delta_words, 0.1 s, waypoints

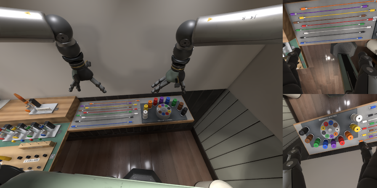R 168 392 397, 0 100 0, -100 0 8, 126, tips 0 -75 145, 23 102 130, 0 74 147, -23 102 130. L -286 380 395, 0 100 0, 100 0 -8, 126, tips 0 76 145, 23 -102 129, 0 -74 147, -23 -102 129. Base. Camera 1514, 0 72 69, 100 0 0

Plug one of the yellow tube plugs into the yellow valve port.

R right 0 tipaway 0 close 3t500504500i500485511m500492501r500485511 L left 1 near 1 tipaway 0t500500500i500500500r500500500 B500501500
